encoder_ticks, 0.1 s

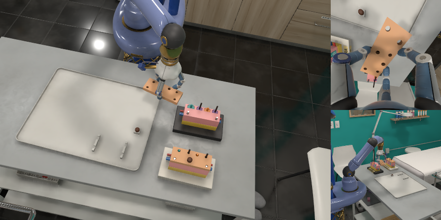R joints 12 41 60 86 -35 74 -115, 507 217 975, -1 0 -100, -97 24 1, 62, tips 0 -46 146, 32 19 146, -29 18 146. Torso joints 484. Base. Camera 1162 271 1805, -56 -3 -83, -20 98 9
2189,2511,2729,3029,1645,2894,743,62,0,-46,146,32,19,146,-29,18,146,484,0,0,2048

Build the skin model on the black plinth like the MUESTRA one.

2077,2564,2724,2941,1613,2930,706,47,0,-33,145,31,11,145,-29,10,145,484,0,0,2048
